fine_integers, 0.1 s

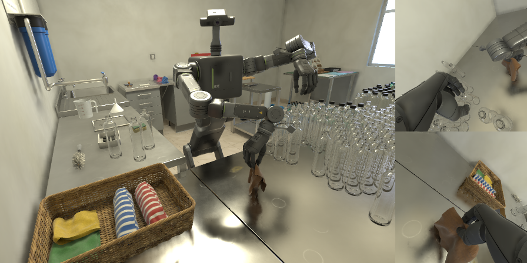R 525 -116 132, 0 6 -100, 8 -99 -6, 0, tips 15 46 121, 19 57 126, 4 54 124, -13 51 122, -27 53 109. L 442 182 393, 0 0 -100, -96 27 0, 30, tips 15 -24 125, 21 -69 125, 4 -69 125, -13 -70 122, -28 -72 110. Base. Camera 1111 -640 604, -84 38 -38, 43 90 -4
52508,-11605,13192,-30774,-1249,-9,0,1539,4632,12140,1928,5744,12574,355,5381,12427,-1293,5082,12205,-2714,5284,10929,44231,18166,39306,18947,-25025,-11,3049,1520,-2399,12453,2116,-6946,12521,401,-6949,12518,-1297,-7018,12177,-2752,-7164,10959,0,0,0

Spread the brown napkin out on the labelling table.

51507,-12534,15138,-30720,-1712,83,0,1859,6835,11038,1950,3915,11839,440,4860,12164,-1293,5033,12206,-2714,5189,10929,44239,18166,39301,18947,-25024,-39,3065,1549,-2459,12457,2113,-6951,12519,406,-6870,12513,-1295,-7024,12174,-2748,-7181,10959,-9,-3,-1
